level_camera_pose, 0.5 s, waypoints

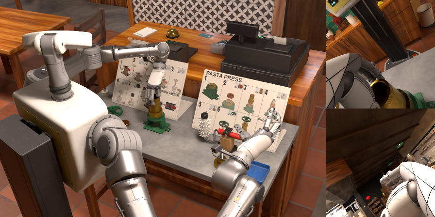R 243 727 982, 9 -2 100, 90 -43 -9, 104, tips 9 -10 133, 25 112 135, 7 113 135, -11 113 131. L -106 1006 1566, 1 100 -1, 31 1 95, 57, tips 13 -14 134, 26 -88 136, 7 -86 136, -12 -46 62. Base. Camera 1174, -4 56 83, 100 6 0
R561682495509498600590457491104t500500500i500500500m500500500r500500500 L473751641501600499531501595057t500500500i500500500m500500500r500500500 B500500500

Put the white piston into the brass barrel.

L474751641501600500481500598066t499505500i500497500m500494500r501502509 B500500499
